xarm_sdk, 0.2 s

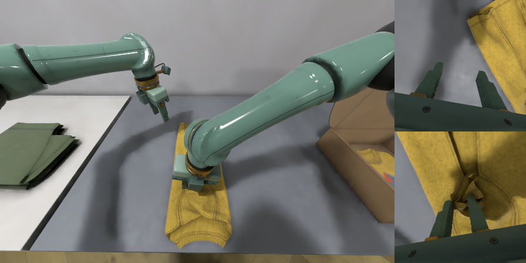R 381 20 32, 1 20 -98, -5 -98 -20, 25. L 616 139 116, 6 -7 -100, -70 -71 1, 55. Base. Head 0 45. Camera 217 0 424, 71 0 -71, 0 -100 0
right.set_servo_cartesian([381.2, 20.5, 32.3, -168.5, 0.1, -2.9])
right.set_gripper_position(190)
left.set_servo_cartesian([615.5, 138.8, 116.4, 179.6, -5.6, -44.7])
left.set_gripper_position(424)
base.move(0.0, 0.0, 0.0)
head.move(0.0, 45.0)

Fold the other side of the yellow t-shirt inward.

right.set_servo_cartesian([380.7, 23.5, 33.8, -168.5, -0.1, -2.9])
left.set_servo_cartesian([615.5, 138.9, 116.5, 179.6, -5.6, -44.7])
